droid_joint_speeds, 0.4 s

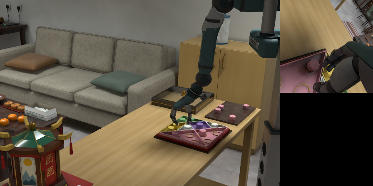R joints -88 81 95 -26 -1, 63 491 87, 0 -12 -99, 3 99 -12, 38, tips 15 20 125, 21 73 125, 4 73 126. Torso joints 917. Base. Camera -1663 601 834, 94 5 -33, 6 -100 1

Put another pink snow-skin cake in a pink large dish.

[0.53, -0.16, 0.34, -0.25, 0.02, 0.60, 0.000, 0.000, 0.000, 0.000, 0.000, 0.000, 0.000, 0.000, 0.000, 0.000, 0.000, 0.000, 0.000]
